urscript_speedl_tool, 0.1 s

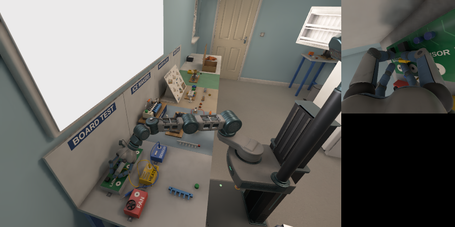R -280 757 514, -51 71 -49, 85 50 -16, 28, tips 0 -24 157, 23 0 157, 0 23 157, -24 0 158. Base. Camera 824, 1 57 82, 100 -2 0

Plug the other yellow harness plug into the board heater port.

speedl(in_tool([0.006, 0.009, 0.013, 0.00, 0.00, 0.00]), a=5)
rq_move(219)
set_thumb([0.000, 0.041, 0.004])
set_index([-0.061, 0.000, -0.002])
set_middle([0.000, -0.046, 0.002])
set_ring([0.059, 0.000, 0.000])
set_base([0.000, 0.000, 0.00])
